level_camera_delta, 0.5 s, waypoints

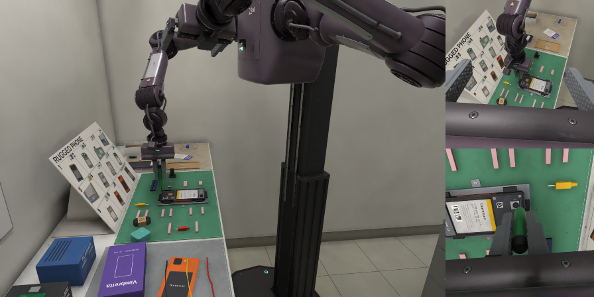R -228 445 947, 0 100 0, -99 0 -10, 14. L -74 5 701, -42 45 79, 90 13 41, 110. Base. Camera 562, 0 34 94, 100 0 0

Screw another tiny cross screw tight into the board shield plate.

R501503500500465500486 L500500500500500500500
